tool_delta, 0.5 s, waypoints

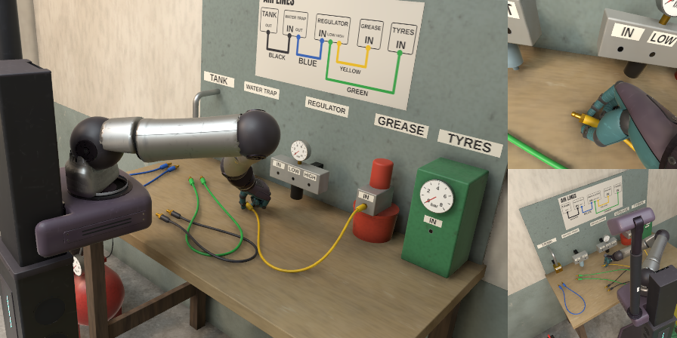R 24 669 1413, -21 91 37, 87 0 49, 9, tips 16 29 125, 16 62 126, 7 44 74, -10 40 66, -22 39 60. Base. Camera 684, 2 36 93, 100 -6 0

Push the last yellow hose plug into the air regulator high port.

R500500501500500500491t501520495i503480494m500500497r500500497l501500497 B500500500
